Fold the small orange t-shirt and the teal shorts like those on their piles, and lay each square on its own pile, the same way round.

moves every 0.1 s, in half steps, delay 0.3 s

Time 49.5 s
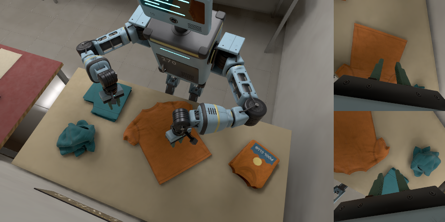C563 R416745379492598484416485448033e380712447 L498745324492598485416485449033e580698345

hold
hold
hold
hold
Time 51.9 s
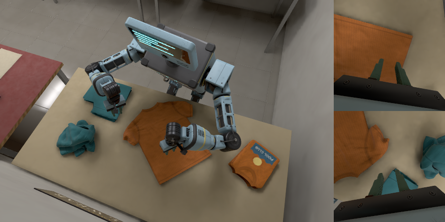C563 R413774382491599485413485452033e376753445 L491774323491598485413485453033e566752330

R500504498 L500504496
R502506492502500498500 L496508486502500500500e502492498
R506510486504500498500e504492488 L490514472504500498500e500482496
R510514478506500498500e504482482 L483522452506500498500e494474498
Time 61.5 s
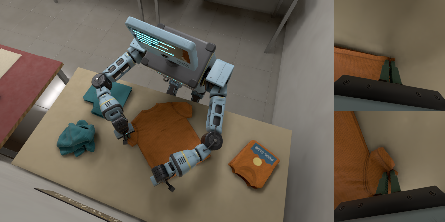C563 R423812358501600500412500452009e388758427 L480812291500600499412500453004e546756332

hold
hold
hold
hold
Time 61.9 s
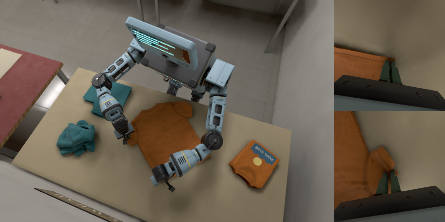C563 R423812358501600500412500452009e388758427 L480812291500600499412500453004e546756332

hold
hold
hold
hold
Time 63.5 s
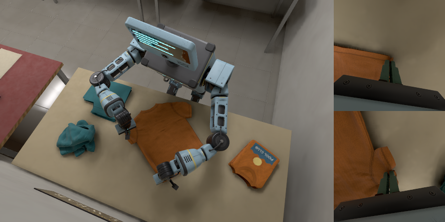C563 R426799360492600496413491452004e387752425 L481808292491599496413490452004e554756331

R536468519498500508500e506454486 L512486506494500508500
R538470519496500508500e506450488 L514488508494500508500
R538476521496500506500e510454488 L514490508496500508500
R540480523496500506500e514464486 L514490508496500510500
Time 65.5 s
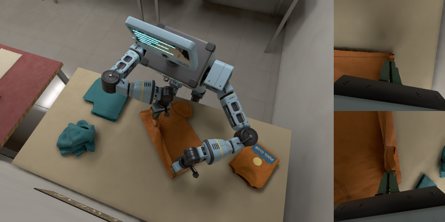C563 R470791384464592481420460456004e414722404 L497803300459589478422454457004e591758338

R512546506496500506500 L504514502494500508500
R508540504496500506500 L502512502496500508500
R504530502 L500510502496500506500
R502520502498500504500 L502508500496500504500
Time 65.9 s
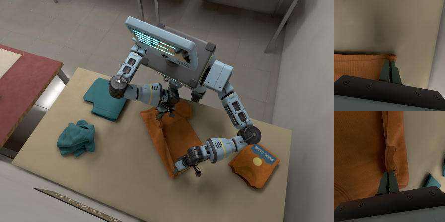C563 R474800386459589478422454458004e423728399 L499806301454585475425448459004e597760340

R500512502
R500504500
hold
hold
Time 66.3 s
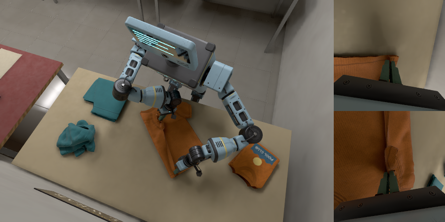C563 R475807387456587477424450459004e427732397 L499808302450582473428443460004e599761342

R498492500500500498500 L498498500
R496482498502500498500
R492474494502500496500 L498496500502500498500
R486470492502500494500 L498494500
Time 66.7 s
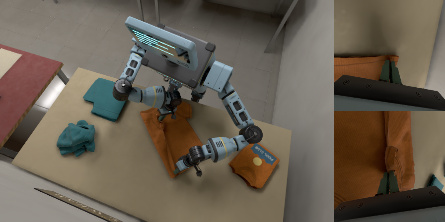C563 R475807387456587477424450459004e428732397 L499808302450582473428443460004e599761342

R482470490504500494500 L498494500502500498500
R478474488506500492500 L498496498502500496500
R474480484504500492500 L498496498502500496500
R470486483502500494500 L498498500502500496500
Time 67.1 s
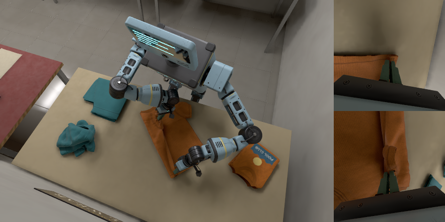C563 R473801386460589478422454458004e423729399 L499807302451583474427445460004e598760342

R470490485504500494500 L498498500502500494500
R474496486506500492500 L498498500504500494500
R486514492504500494500 L500500500504500494500
R498532498502500496500 L502504500
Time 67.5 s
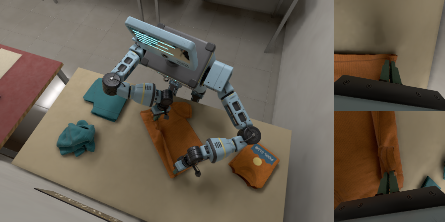C563 R467797382465592481420460456004e414726403 L498806301454585475425448459004e597760341

R506536502e500514496 L502504500502500498500
R510532504500500498500 L500504500502500498500
R508522504500500498500 L500502500500500498500
R504516504 L500502500
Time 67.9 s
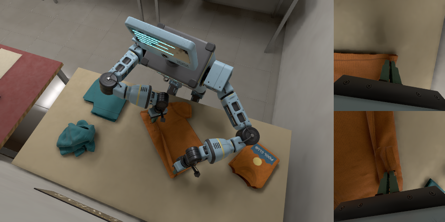C563 R464800381468593483418464455004e409729405 L498806301457587477423451458004e595760339

R504508502
hold
hold
R500500500502500498500
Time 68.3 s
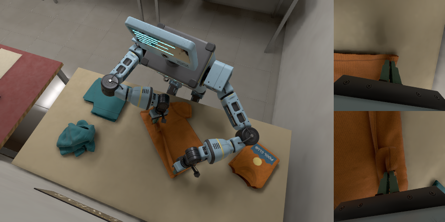C563 R466806382470594483418465455004e410731404 L498807301459588477423453457004e594760339

hold
R500500500500500500500
R500498500
R498490498500498498500 L500498500502500498500
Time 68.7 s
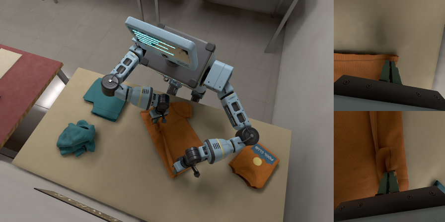C563 R466806382470594484417466455004e410732404 L498807301458588477423453457004e594760339

R494480498502500496500
R488468496504500496500 L498496500502500496500
R486460492504500494500 L498494498502500494500
R482460488504500492500 L498492498502500494500
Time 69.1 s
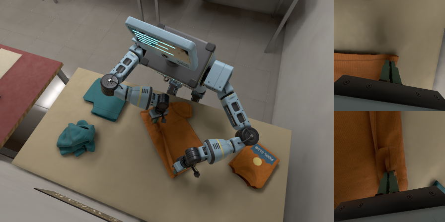C563 R466805382471594484417467455004e410731405 L498807301459589478422454457004e594760339

R478462488504500492500 L496494498504500494500
R474466486506500490500 L494494498504500494500
R470472485506500490500 L494494496504500492500
R466478483506500490500 L494494496504500492500
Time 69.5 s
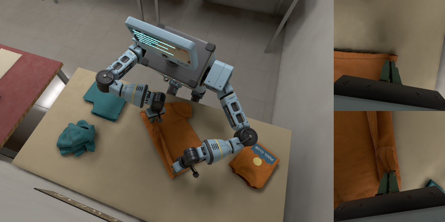C563 R463797380475596486416472454004e405728408 L498806301462590479421457457004e591760338

R464480481506500490500 L492494496504500492500
R464484479506500488500 L492496494506500492500
R464490479506500488500 L490496494506500492500
R462498479506500490500 L490498494504500490500
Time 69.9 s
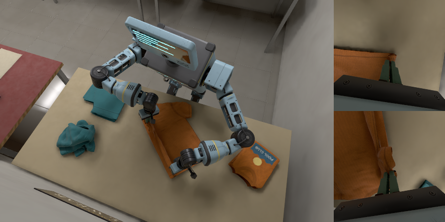C563 R456790376483598491414481453004e397726414 L496804300468593482418464455004e587759336

R462506479506500492500 L490498496504500490500
R466510481504500492500 L492500496504500492500
R476512486 L494500496504500496500
R500506500498500504500e500494500 L500502500500500502500
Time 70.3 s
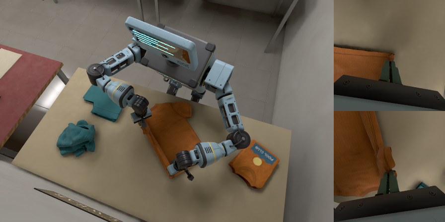C563 R447789371492600495413490452004e391728420 L494804299475596486416471454004e581758334

R526500516494500510500e516482486 L506502504494500508500
R540496521492500514500 L512502504494500510500e530498507
R540498521494500512500 L510500504496500510500
R538502521494500512500 L508502506496500508500
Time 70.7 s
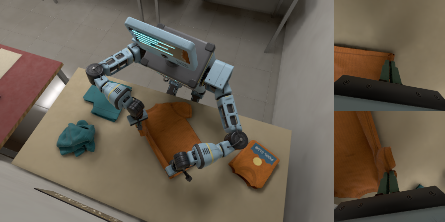C563 R444791370492600495413491452004e389729422 L493804299476596487416472454004e578758333

R536510521494500512500 L508506506494500508500
R536516519494500510500 L508504504494500508500
R534520519494500510500 L510504504496500508500
R532526517494500512500 L508506504496500508500
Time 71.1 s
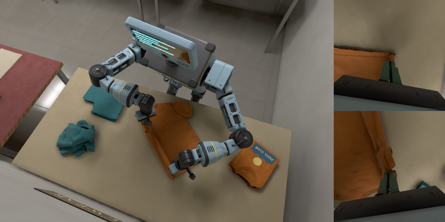C563 R453791375482598490414480453004e395725417 L495804300469594483418465455004e584758335

R530530515494500512500 L506506504496500508500
R528532516494500510500 L506508504496500508500
R524534514494500510500 L506506502496500508500
R520534510494500510500 L504506502496500508500
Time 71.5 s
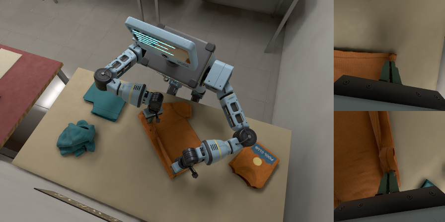C563 R461796379474595486416470454004e402726410 L497805301463591480420458456004e590759337

R514532508494500508500 L504506502496500506500
R510524506496500506500 L502504500496500504500
R506516504498500504500
R502510502 L500502500500500502500
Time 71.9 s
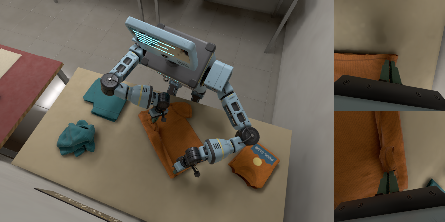C563 R466803381467593482419462456004e411729404 L498807302458588477423452458004e594760339

hold
hold
hold
R500500500502500496510 L502498500502500494510
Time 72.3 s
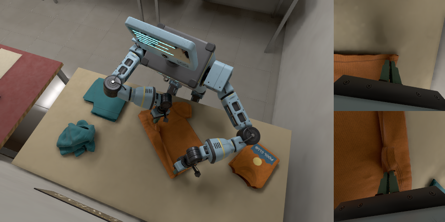C563 R467806382465591480420460456004e414731402 L499807302456587477424450458004e595760340

R502500500504500492520 L502496500506500486518
R502500500506500488500 L500496500508500484500
R502500500508500488500 L500496502508500486500
L502498502506500490500
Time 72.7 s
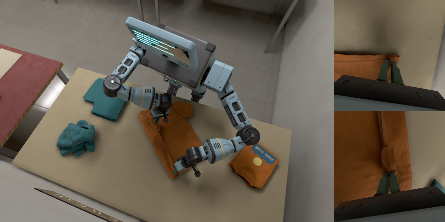C563 R467806382466592481419462456014e413732403 L499807302459588478422453458017e595760340

hold
hold
R502502502502500494500 L504502502504500494500
R506504504506500488500 L506504504508500488500
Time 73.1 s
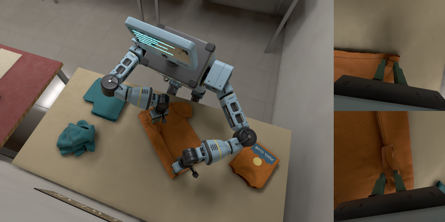C563 R467806382472595485417469454024e410733404 L499806302467593482418463456022e590759337

R512504508510500482500 L508506506510500480500
R522506514512500478500 L514506508514500476500
R530506517512500478500 L520504512514500476500
R536504521512498480500 L524502512512500478500
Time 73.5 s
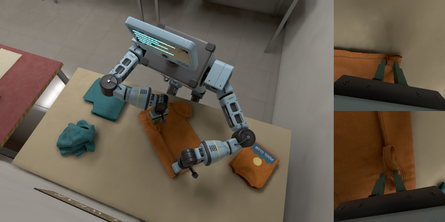C563 R468807383478597488415475454024e408734406 L500807302474595486416470454022e588759336

R542502523510500484500 L524502514510500484500
R544504525508500488500e516510490 L524502514508500488500
R546502525504500492500 L524502514506500490500
R544500525502500494500 L524500514504500492500
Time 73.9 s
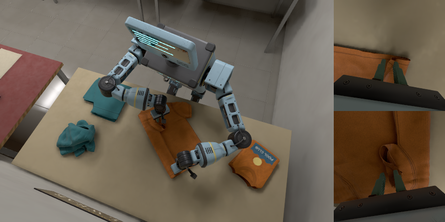C563 R475808387494600496413493452024e405739407 L505808305491599495413489452022e582758334

R542498523 L524498514504500492500
R540496521502500500504 L524494514504500494505
R532482513 L524482514
R522468506500500500500 L524468514
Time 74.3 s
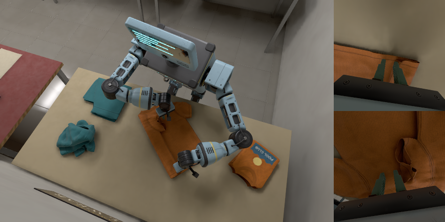C563 R485808393500600499412500452024e409741405 L510808308498600499412497452022e584757334

R514458504 L520458514e518476502
R510454504500500500504 L516454512500500500505
R508454502 L514454510
R506454500 L512454510
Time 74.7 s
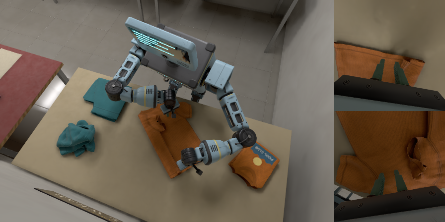C563 R492803395500600500412500452028e415740401 L515803311499600500412499452027e588755335

R504458500 L512458508
R502462500 L510464506
R502472500 L508472504
R502482500500500500503 L506482504500500498503
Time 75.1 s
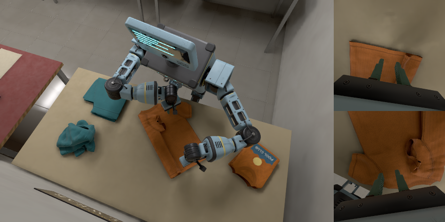C563 R493794395500600500412500452032e417734401 L518794313499600500412499452032e591751336

R502490500 L504492502
hold
hold
hold
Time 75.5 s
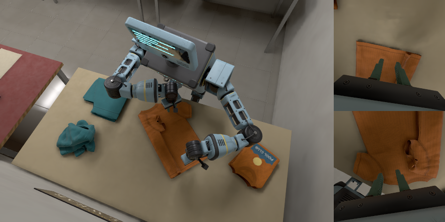C563 R494787395500600500412500452035e417731401 L520788314500600500412500452033e592748336

hold
hold
R490500496500500500497 L494502496500500500497
R478502492500500500493 L486504492500500500493
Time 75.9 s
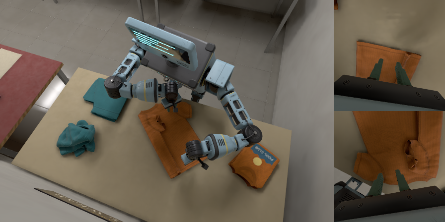C563 R494787395500600500412500452035e417730401 L520787314500600500412500452035e592748336

R466502487 L478506486
R458502483500500500496 L476508482500500500496
R454504481 L474510480
R454506483500500500495 L474510480500502502495
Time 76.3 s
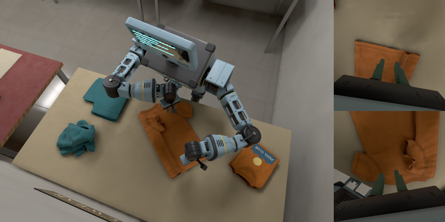C563 R492787394500600500412500452028e415731402 L519788313500600500412500452028e591749335

R454506483 L472510482
R454508481500500500494 L474514482500500500494
R454510481e466500525 L474516482
R456512481500500500496 L474518482500500500496
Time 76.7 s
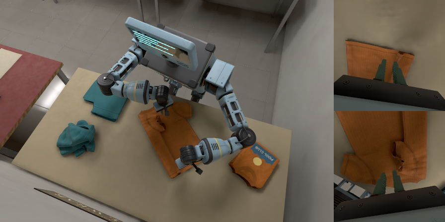C563 R481788390500600500412500452019e407732406 L512790308500600500412500453019e585750333

R458514483502500498500 L474520482500500498500
R460520485 L476524484502500498500
R462524483502500496500 L476528484502500496500
R466528485502500494500 L480530486502500496500
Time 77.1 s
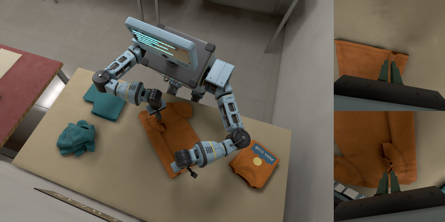C563 R471790386500600500412500452008e399733412 L506794305500600500412500453008e578751332

R470534487502500494500 L482530488504500496500
R474538486504500494492 L484532490504500494492e468504497
R482542490504500494500 L488534492502500494500e474504498
R490544494504500494500 L494532494502500494500
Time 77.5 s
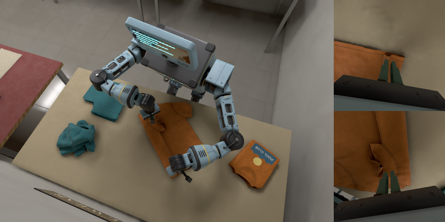C563 R463796383504600502413505452008e393737417 L501800301503600502412504453008e571753331

R502544502504500492500 L500530500502500496500
R516540510504500492500 L506528504502500496500
R530524515502500494500 L512516508
R540510519 L518506510
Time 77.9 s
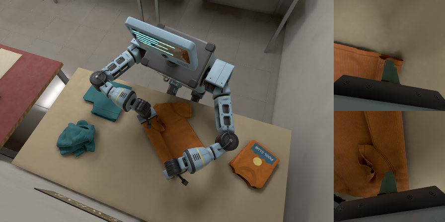C563 R459806381509599505413510452000e390744420 L499807300508600505412509453000e565755330

R544502523 L520500510
R544500523 L520500510
R544500521 L518500510
R544502521 L518500510
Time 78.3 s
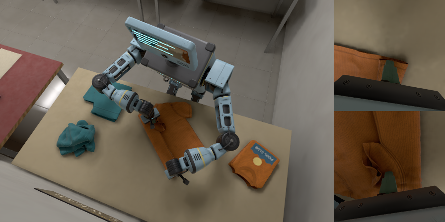C563 R466810385513599507413514452000e392749419 L502810302509599505412511453000e567757331

R544502521 L518500510
R544500521e528498476 L518500510
R544500523 L516500510
R544500523 L518500510
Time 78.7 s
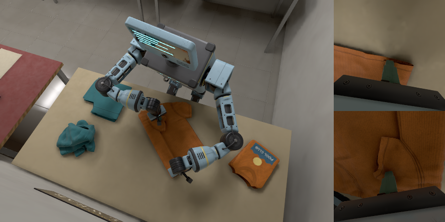C563 R476811390513599507413514452000e397750415 L506810304509599505412510453000e571757332

R544500521 L518500510
R542496519500500502500 L520498512500500502500
R534482513496500506500 L520486512496500506500
R526466508494500510500 L518472512494500508500
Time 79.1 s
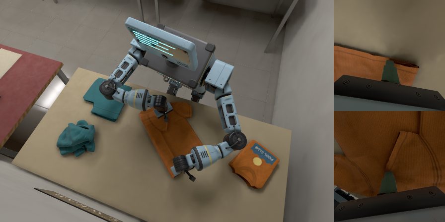C563 R485810394513599507413514452000e403750409 L510810306509599505412510453000e576757332

R518458506494500512500 L516464512496500508500e532478505
R514456504494500510500 L512462512496500506500
R510456502496500508500 L510464510498498506500
R508462502498500506500 L510468508498500504500
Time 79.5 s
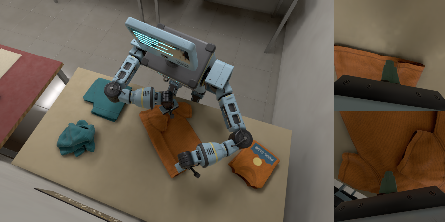C563 R493805397507600504413508452000e412748404 L514806309504600502412505453000e583756334

R506472500498500504500 L508474506498500502500
R502480500498500502500 L504484504500500502500
R502490500 L502492502
L500498500
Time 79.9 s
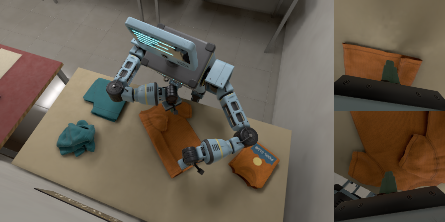C563 R495797398501600501412501452000e417741401 L517799311501600500412501453000e589752335

R500500500
hold
B499500500
B492503500
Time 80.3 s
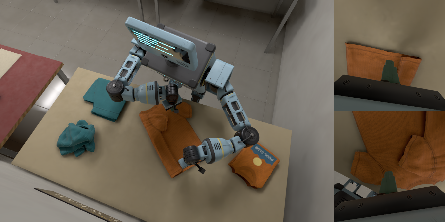C563 R495795398501600500412501452000e418739400 L517797311500600500412500452000e590751335

B480510500
B466516501
B456521501
B451523501
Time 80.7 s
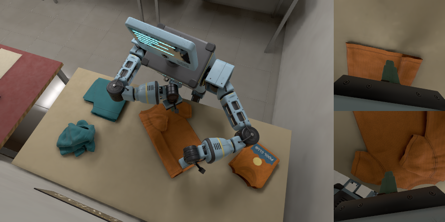C563 R497795399501600500412501452000e419739401 L518797312500600501412501452000e591752336

B451523500
B457520500
B467516500
B480510501
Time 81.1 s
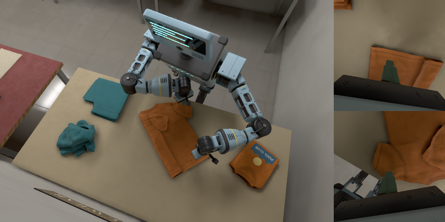C563 R516795411501600500413501452000e436739412 L537797325500600501412500452000e607752347

hold
hold
hold
hold
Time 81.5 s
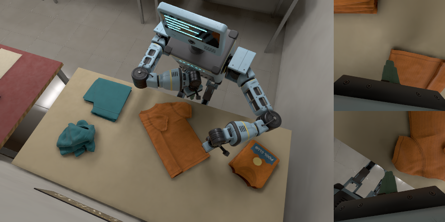C563 R528794419500600500413500451000e450739421 L550797333499600500412500452000e622752357

hold
hold
hold
R494506490500500500510 L494506494500500500511
